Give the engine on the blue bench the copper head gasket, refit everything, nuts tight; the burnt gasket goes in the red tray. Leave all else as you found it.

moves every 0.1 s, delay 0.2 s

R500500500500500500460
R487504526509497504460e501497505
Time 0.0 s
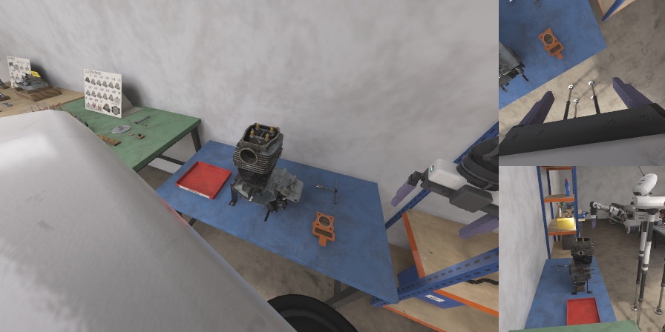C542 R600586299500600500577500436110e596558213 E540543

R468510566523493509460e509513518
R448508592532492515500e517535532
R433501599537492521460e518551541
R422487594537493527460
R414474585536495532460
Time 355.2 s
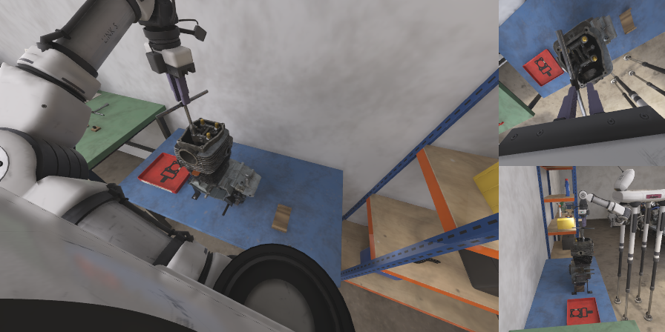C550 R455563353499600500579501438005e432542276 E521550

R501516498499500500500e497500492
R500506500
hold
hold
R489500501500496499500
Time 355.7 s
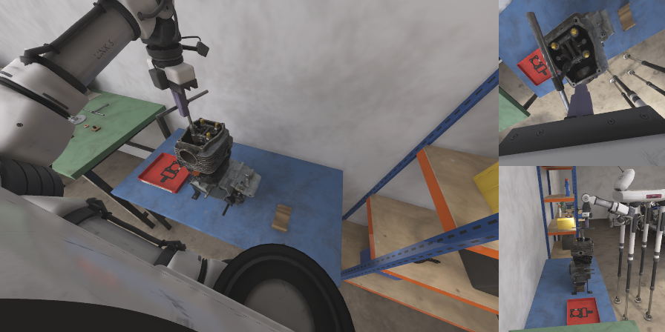C550 R456568350499600499579500439000e430542272 E521550

R478500504501491498500
R470500517501487499500e502500506
R471500531500484500500e509496520
R487500542500482500500e515500536
R507500544500481500500
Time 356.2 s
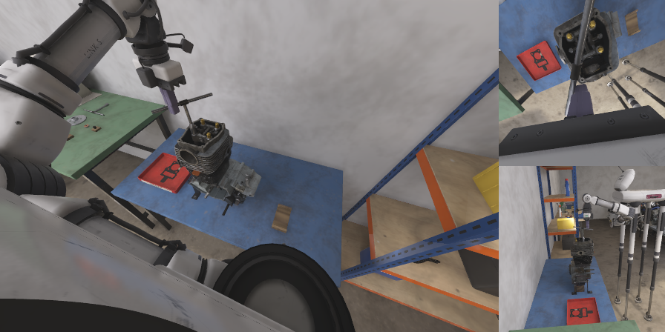C550 R444568357501600500589499454000e431542275 E521550

R528501534501481501500
R542500517501481501500
R544499493501482501500
R536499473501482500500e490504487
R515500459500482500500e482506472
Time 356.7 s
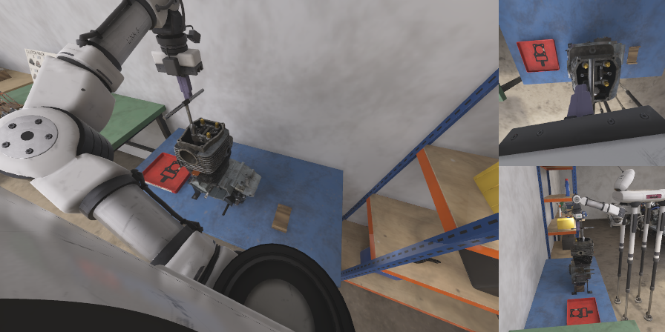C550 R458568369500600500599500487000e438541288 E521550

R494500455500481499500e480502462
R473500465500481499500e483501462
R460500481499482499500e489501472
R457501504499482499500e498500494
R463500525499482500500e506499513
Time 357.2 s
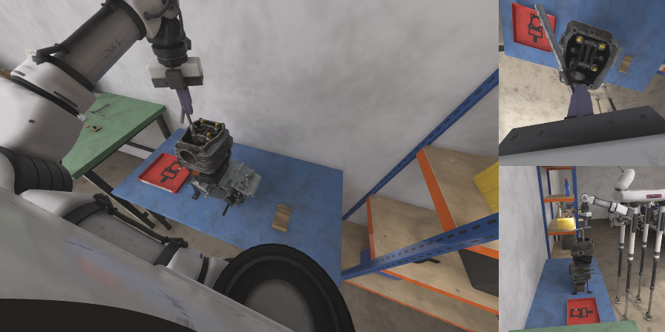C550 R453568352500600500598500521000e430543272 E521550

R482500539500482500500e513500533
R503500545500481501500e519501543
R526501536500481501500e519499536
R541500521501482501500e515495522
R544500497501482501500e503499504
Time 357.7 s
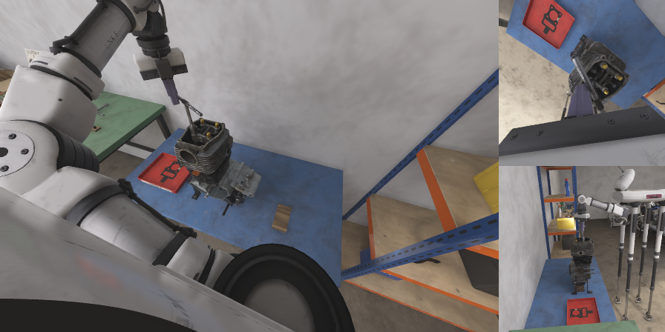C550 R448569369501600499584500554000e437542287 E521550

R538500476501482500500e493499487
R519500461500482500500e485500472
R498500455500481500500e480504464
R476500463500481499500e481506463
R461500477500482499500e487504470
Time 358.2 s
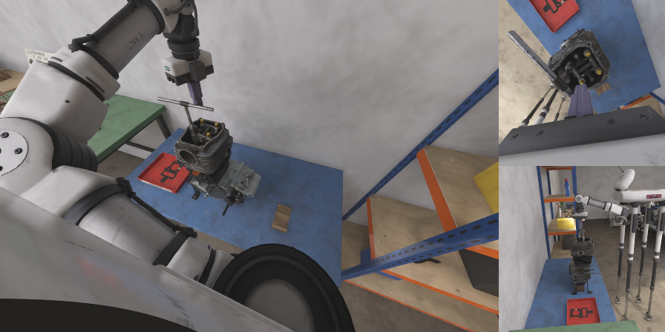C550 R462569357499600500561500579000e433542279 E521550

R456500501499482499500e496501490
R461500522499482500500e505498511
R479500538500481500500e513496529
R500500545500481500500e519498540
R522500538500482501500e519500538
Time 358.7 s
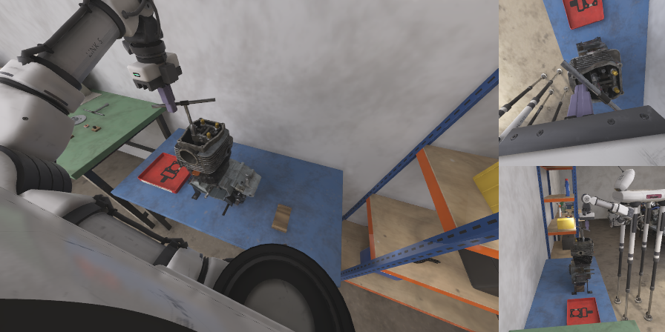C550 R444569360501600500531500595000e432542278 E521550

R538500524501482501500e515498526
R544500501501482501500e506496507
R540500480501482500500e495499491
R523500463501482500500
R502500455500481500500
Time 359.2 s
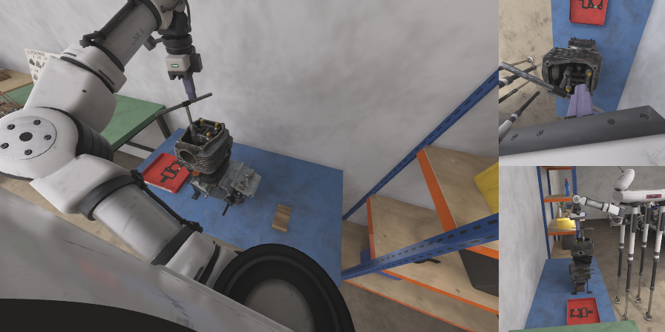C550 R461569367500600500497500600000e437542287 E521550

R479500461500481499500
R463500475500482499500
R456500497499482499500e496498486
R459500518499481500500e503501509
R476500536500481500500e510503530
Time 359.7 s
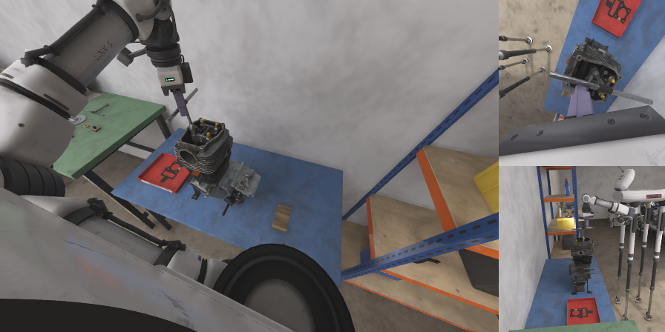C550 R450569352501600500463500593000e430542271 E521550

R494501544500483500500e517500540
R509500537500486501500
R515500524501490501500
R512499512501494501500
hold
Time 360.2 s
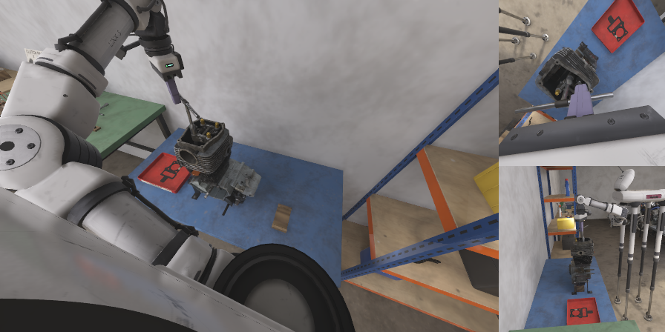C550 R447569369501600499438501579000e437542286 E521550

hold
hold
R494496496e497503498
R490491491500500500540e496501495
R496485488500497500540e497499494
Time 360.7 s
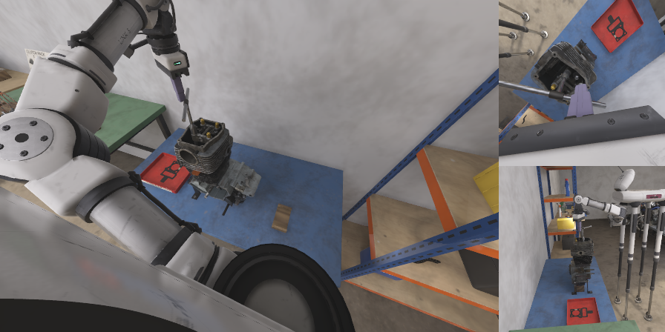C550 R447568370500600500437500577000e437542287 E521550

R508482486500493500540e498497494
R518492484501490500540e496496491
R522505484500488500540
R515515489500492500540
R506519497500497500540e495503492
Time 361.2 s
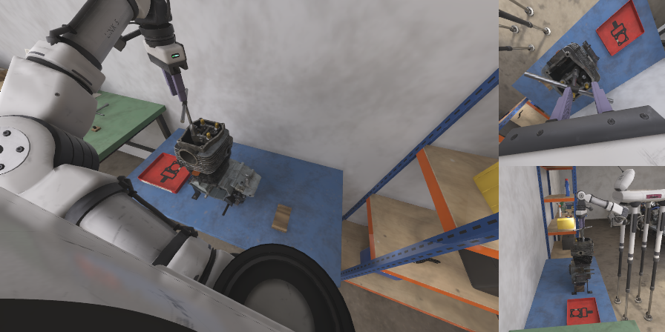C550 R452564362500600500427500568051e435541282 E521550

R500514500500499499535e497501495
R499505500500500499500e499499498
hold
R501499500
hold
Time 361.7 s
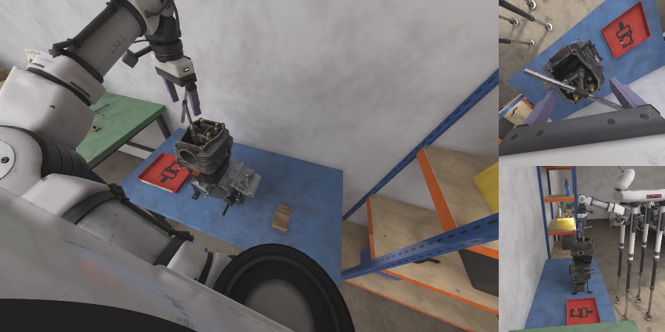C550 R453569361500600500425500566100e433542280 E521550

hold
R500500500500523500500
R500500500500546500500
R500501500499554501500e500503503
R500500500499554501500e501497498
R500500500499555500500e500501501
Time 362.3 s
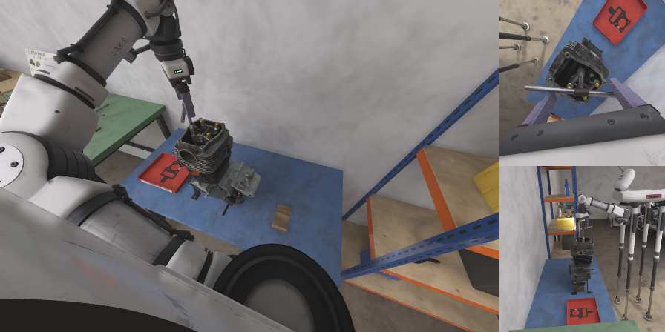C550 R453569361500600500469500595100e433544281 E521550

R500500500499556500500e500499499
R500500500500556500500e500499499
R500500500500556501500
R499500500499557501500e501500501
R499500500499558500500e501497500
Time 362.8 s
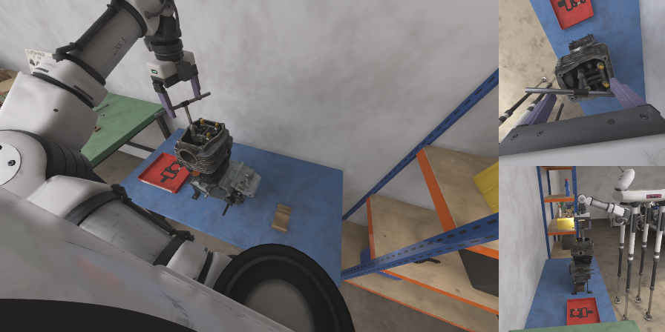C550 R453569361500600501563499578101e432545281 E521550

R499500501499558501500e500501501
R499500501500558501500e501498500
R499500501500557501500e500501500
R499500502500553501500e500501501
R499500502500540501500e501496498
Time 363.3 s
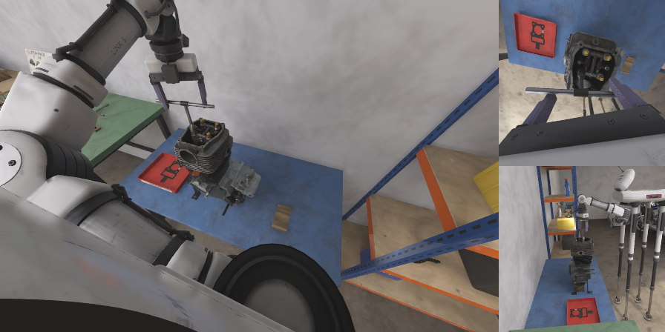C550 R453569361501600500600499491101e432544281 E521550

R499500502500526501500
R499500502500519501500e501498500
R499500502501518500500
R499500502501518500500
R499500503501518500500
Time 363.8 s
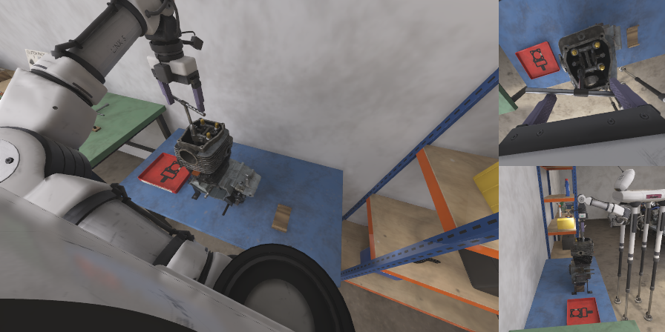C550 R453569361501600499590499456101e433543281 E521550

R499500503501517501500
R500500503501516501500
R499500503501515501500
R499500503501515500500
R499500503501516500500
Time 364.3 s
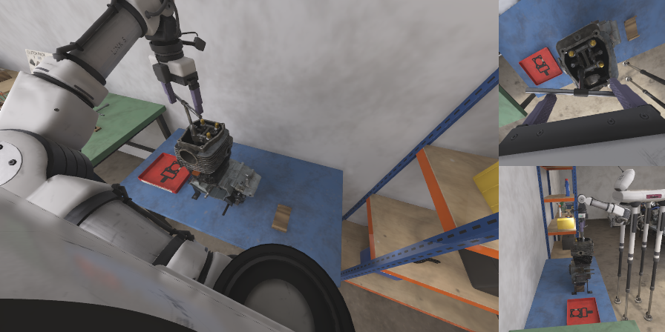C550 R453569361500600499584499445101e433544281 E521550

R500500503501516500500
R500500503501515501500
R500500503501515501500
R499500503501515500500
R500500503501515500500e500500500
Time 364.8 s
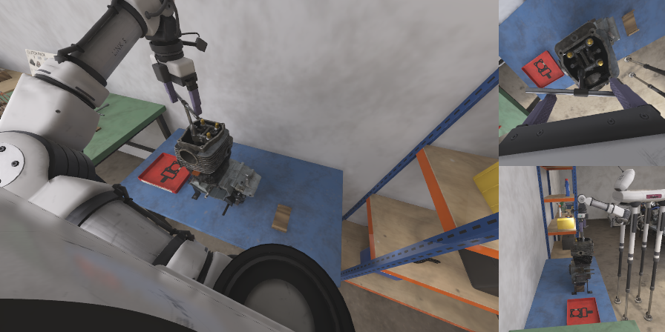C550 R453569361500600499578499438101e432545282 E521550

R500500503501514500500
R500500503501515500500
R500500503501518500500
R500500503501521501500
R500500503501522501500e501497499
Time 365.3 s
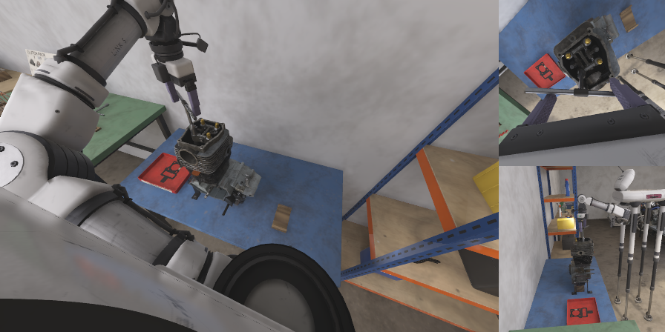C550 R453569361501600500572499431101e432545281 E521550

R500500503501523500500e502491496
R500500503501523500500
R500500503501523500500
R500500503501524500500
R500500503500523500500
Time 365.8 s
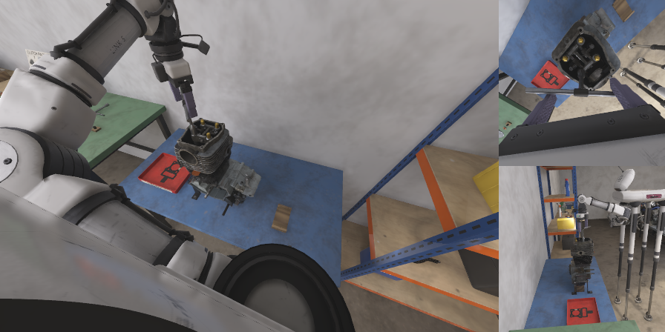C550 R453569361501600500557499418101e433543281 E521550

R500500503500520501500e501501502
R500500503501518500500
R500500503501517500500
R500500503501516500500
R499501501500500500500
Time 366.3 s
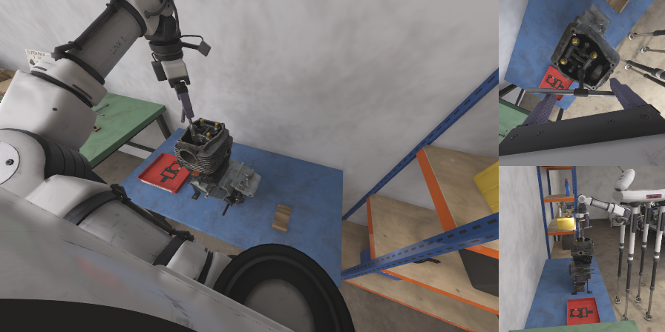C550 R453569361501600500545500411101e432544281 E521550

hold
hold
hold
hold
R500499499500499500500
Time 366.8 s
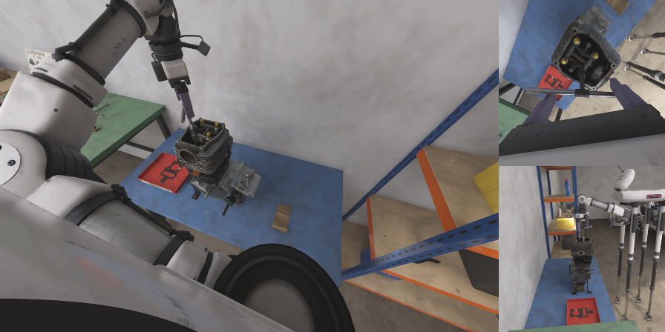C550 R453569361501600500547499412100e432544281 E521550

R500496499500483500500
R500491500500464501500
R500484500500452501500e505493503
R500480500500446499460e504498506
R499484499500444497460e502501505
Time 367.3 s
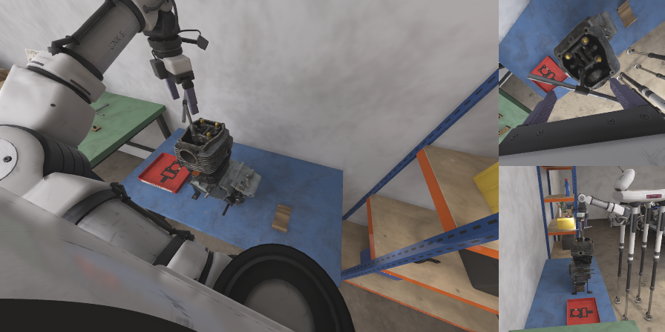C550 R453565361500600500581500442100e434542281 E521550

R498491499499443495460
R497497499497444490500
R494501498495445484460e493505491
R491503497493447478460e489510487
R489503497491449474470e487514485
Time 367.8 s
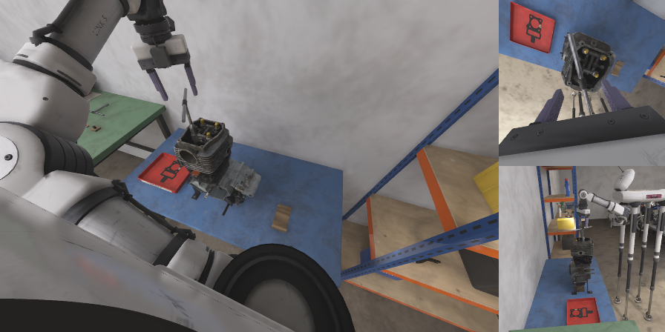C550 R452561360515599501590486541060e433542280 E521550

R488503497487452471500e487518485
R487502497484455468500e486521486
R486502498479458467500e487527490
R487503498477462467500
R498512501481471470500
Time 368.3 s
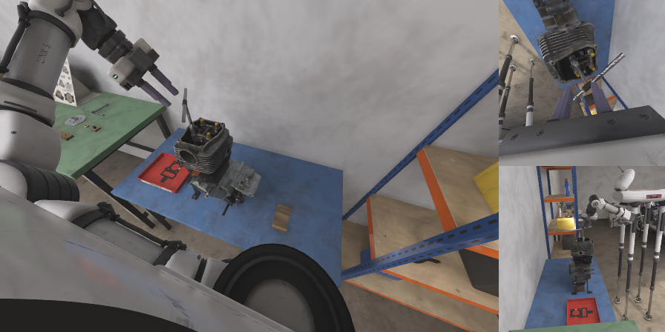C550 R445562359562578510512478597030e426553273 E521550

R509520503488480476500
R517521504495490486500
R519518504
R518515504e498506497
R515512504500500500470
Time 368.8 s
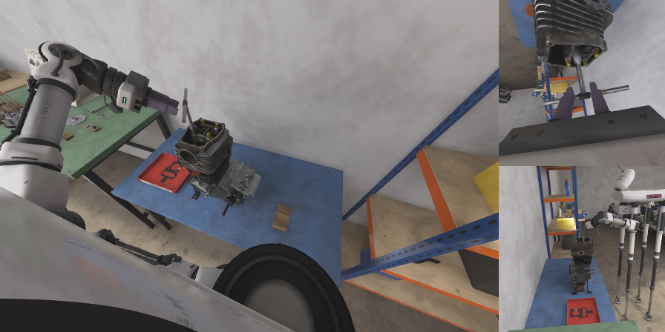C550 R449571360581555520476500597030e421568266 E521550

R509507502
hold
hold
R500499500
hold
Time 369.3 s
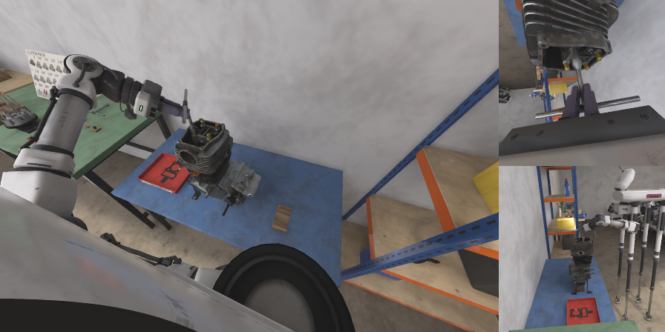C550 R454575361581555520476500597009e421570266 E521550

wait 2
R500492500
R501483500
R505473500
R512468500e504488506
R532476499e502497505
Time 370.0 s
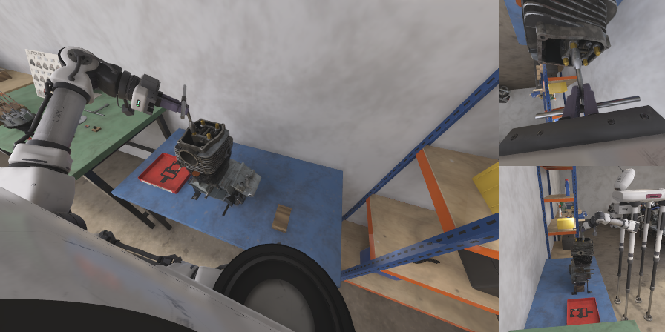C550 R454568361581555520476500597009e422567267 E521550

R552489499500500501500e500510505
R562502500500501503500e501512510
R563510500501502505500e502506509
R562516500501502507500e504495511
R561519499501503509500
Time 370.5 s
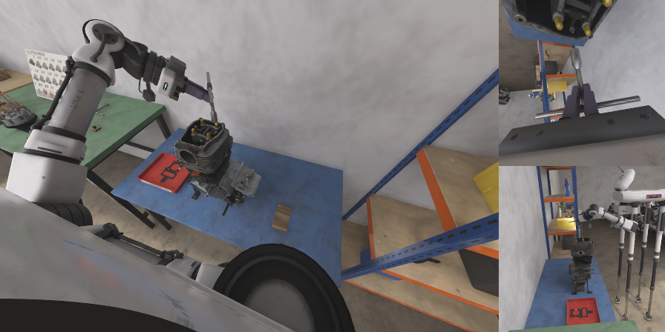C550 R480563362579559519477499597009e422567271 E521550

R560522500501503511500
R560523501502504512500e512481523
R559523503502504512500e517476528
R558524504502504514500e522473532
R558525505502505516500e529470537
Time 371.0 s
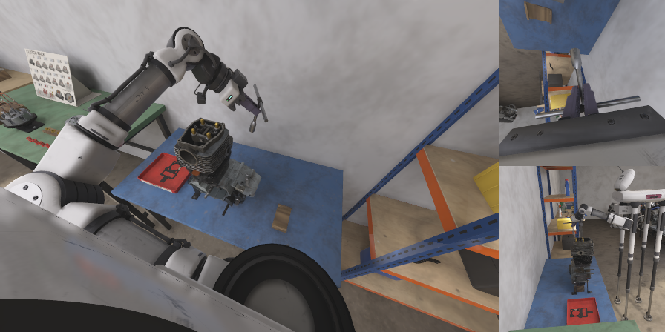C550 R513575363566573515485493599009e428559282 E521550

R557526507503505517500e537467540
R555527510503505519500e546471545
R552530512503506522500e553484551
R548534515503507524500e560499555
R543539518504508526500e565507553
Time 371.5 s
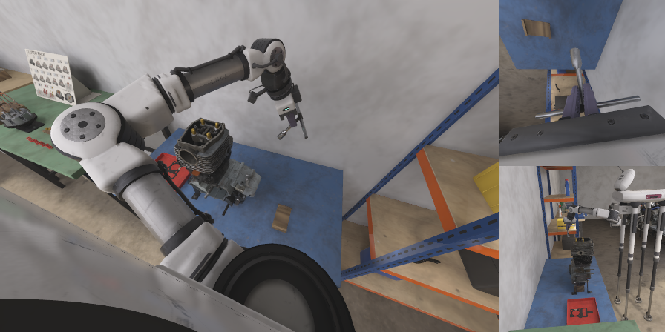C550 R543589367539591513498487599009e450545306 E521550

R536545520504509527500e569510546
R529550521504509528500
R521555520503509526500
R514557519503508524500
R509560518503507521500e553521517
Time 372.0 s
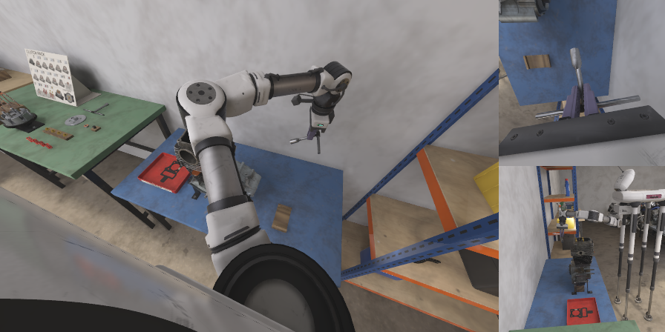C550 R561614377494599514521487597009e485550328 E521550

R506562516503507519500e548525513
R504562514502507517500e543531510
R503563512502506515500e538536507
R502563510502506513500e536537504
R501564509501506511500e536540502
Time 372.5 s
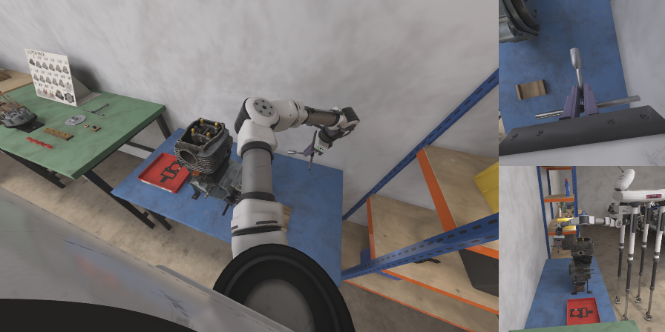C550 R564648385464591520536494593009e510566335 E521550

R501564508501505510500
R501563507502504509500
R501560505502504507500e529543492
R500553504501503505500e525538490
R499543503e518531490
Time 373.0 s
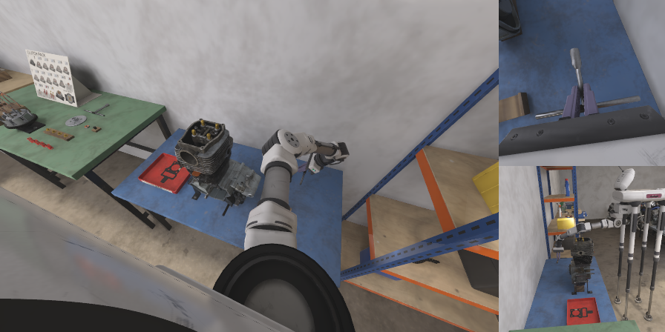C550 R566682389450583525544500590009e528589333 E521550

R498534501
R498523500
R499514500
R499509501
R499508500
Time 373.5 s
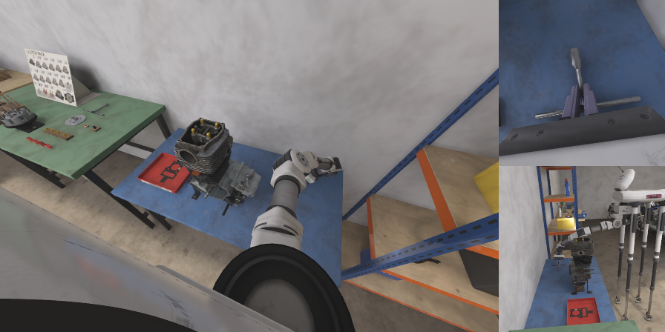C550 R565698389449582526545500589009e534601329 E521550

R500504501
hold
hold
hold
R500501499500500500517
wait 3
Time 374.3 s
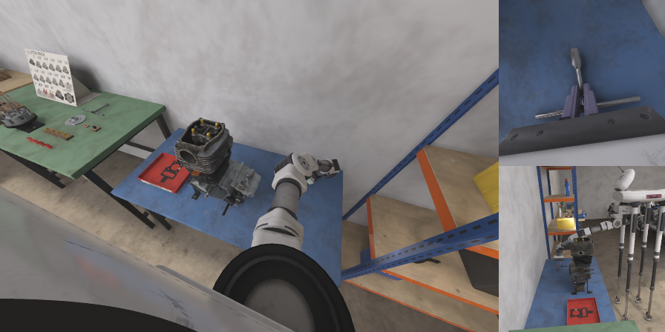C550 R565700390449582526545500589009e535602329 E521550

hold
hold
R501493499
R504480498
R506466498e494474508
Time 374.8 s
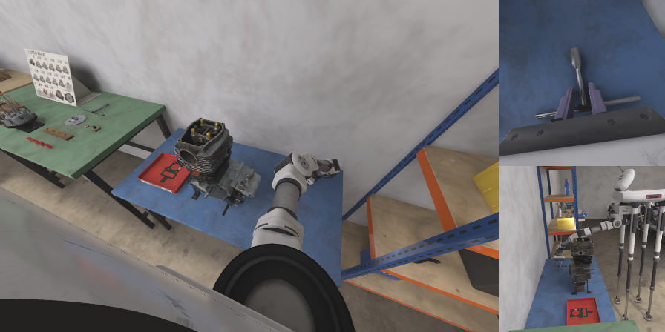C550 R565700389449582526546500589026e535602329 E521550

R507458496e494469509
R506451497e490464508
R504446498
R501442500
R500441499
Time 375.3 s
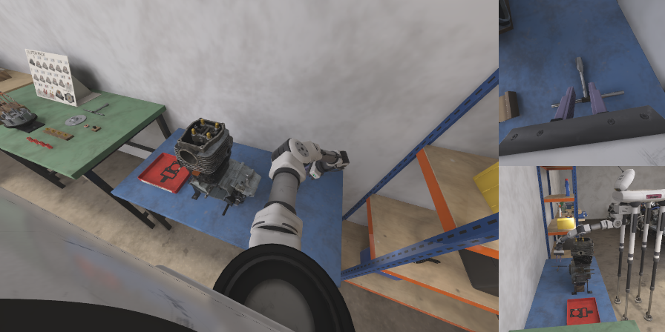C550 R569679388449582526546500589026e530585333 E521550

R500447500e491465501
R500459500
R500475500
R500490500
hold
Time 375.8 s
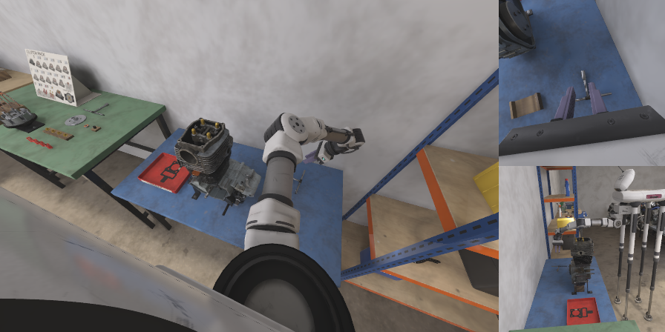C550 R569652388449582526546500589026e525570334 E521550

hold
hold
hold
hold
hold
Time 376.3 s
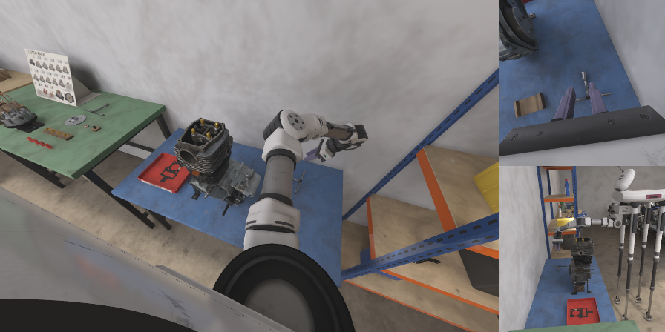C550 R569651388449582526546500589026e525570334 E521550

hold
hold
hold
hold
hold
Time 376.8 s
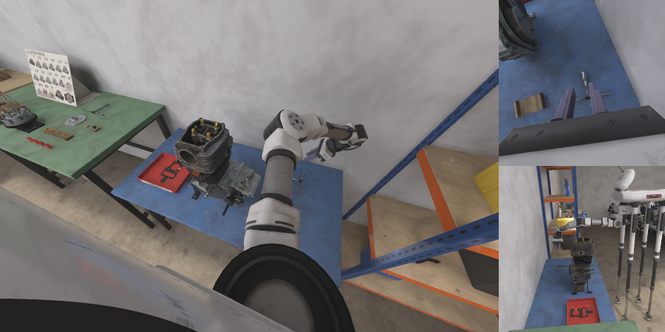C550 R569651388449582526546500589026e525570334 E521550

done
